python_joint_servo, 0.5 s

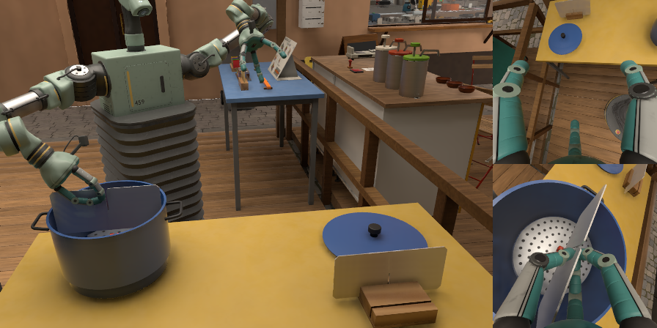R joints 64 71 -58 98 -91 76 -155, 519 -331 219, 32 60 -73, 89 -46 1, 0, tips 0 -9 146, 5 4 146, -5 4 145. L joints 17 110 25 143 -102 83 -49, 355 318 434, 68 -7 -73, 2 -99 12, 142, tips 0 82 147, 71 -41 147, -71 -41 147. Torso joints 387. Base. Camera 1460 -527 694, -75 52 -41, 58 82 -3
right.servo_j([1.111, 1.242, -1.017, 1.702, -1.590, 1.321, -2.705])
right.gripper.move(0.000)
right.move_thumb(0.000, -0.009, 0.146)
right.move_index(0.005, 0.004, 0.146)
right.move_middle(-0.005, 0.004, 0.145)
left.servo_j([0.294, 1.928, 0.437, 2.490, -1.787, 1.456, -0.849])
left.gripper.move(0.142)
left.move_thumb(0.000, 0.082, 0.147)
left.move_index(0.071, -0.041, 0.147)
left.move_middle(-0.071, -0.041, 0.147)
torso.move(0.387)
base.move(0.000, 0.000, 0.000)

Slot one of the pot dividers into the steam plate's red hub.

right.servo_j([1.018, 1.235, -1.027, 1.689, -1.569, 1.219, -2.732])
right.gripper.move(0.023)
right.move_thumb(0.000, 0.013, 0.132)
right.move_index(-0.020, -0.011, 0.124)
right.move_middle(0.020, -0.011, 0.124)
